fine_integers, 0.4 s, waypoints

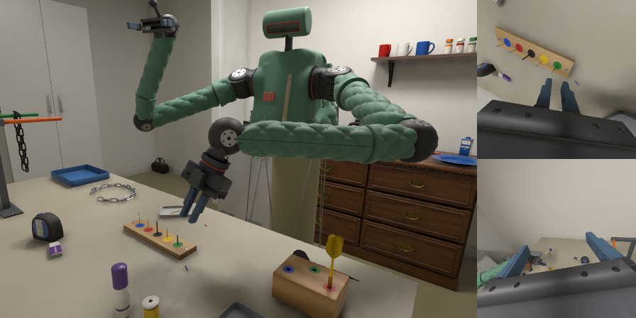R 676 -255 1420, 89 42 -17, 42 -91 -7, 110. L 911 143 918, 32 -29 -90, 3 95 -30, 19. Camera 1362 573 1210, -81 -53 -24, -55 84 2
67633,-25454,142044,-21387,-4099,-17806,11000,91093,14262,91833,-279,27791,-4354,1912

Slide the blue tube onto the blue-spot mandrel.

67632,-25377,142058,-21384,-4109,-17819,11000,93939,17607,91449,-8075,30006,-8128,1912
